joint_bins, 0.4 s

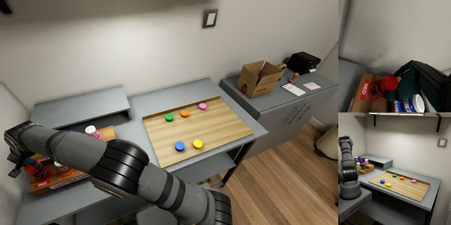R joints -58 41 -13 66 21 38 -19, 429 482 965, 0 0 -100, 54 84 0, 25, tips 14 13 105, 13 63 105, 6 38 53. Torso joints 510. Base. Camera 15 129 1485, 65 -27 -71, -38 -93 0

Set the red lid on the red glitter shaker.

129 130 130 131 129 123 126 31 128 128 128 128 128 128 128 128 128 128 128 128 128
